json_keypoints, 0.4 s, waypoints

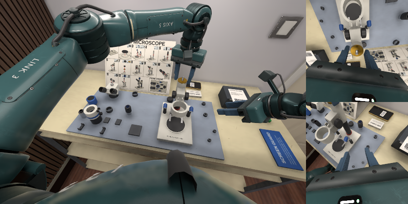R 435 -202 1017, 49 51 -71, 72 -69 0, 47. L 531 -38 1063, 0 1 -100, 35 94 1, 46. Base. Head 10 46. Camera 109 14 1343, 68 12 -72, 17 -99 0
{"right": {"points": [376.3, -263.2, 1102.0, 410.5, -179.1, 1016.7, 458.9, -225.3, 1016.7]}, "left": {"points": [530.5, -38.8, 1182.9, 542.3, -7.4, 1063.1, 519.2, -68.8, 1062.7]}, "base": [0.0, 0.0, 0.000], "head": [0.173, 0.802]}

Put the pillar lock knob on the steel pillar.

{"right": {"points": [376.1, -262.8, 1101.9, 410.3, -178.7, 1016.6, 458.7, -224.9, 1016.6]}, "left": {"points": [533.6, -39.6, 1184.1, 545.7, -8.7, 1064.2, 522.1, -69.9, 1064.0]}, "base": [-0.1, 0.0, 0.000], "head": [0.171, 0.801]}
